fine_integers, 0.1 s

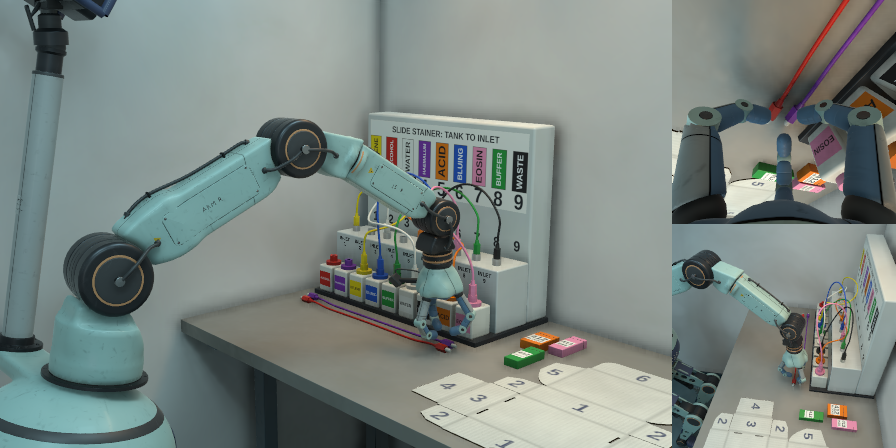R 620 -116 32, 10 -1 -100, 100 2 10, 32, tips 0 -24 132, 21 12 132, -20 12 132. Base. Camera -595 -1218 610, 63 75 -21, 76 -65 0
61995,-11572,3202,21463,21882,963,3197,0,-2411,13245,2092,1205,13244,-2045,1200,13245,0,0,0

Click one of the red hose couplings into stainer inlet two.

61932,-11559,3046,21351,22228,890,3176,0,-2405,13245,2096,1215,13237,-2028,1176,13239,0,-5,0
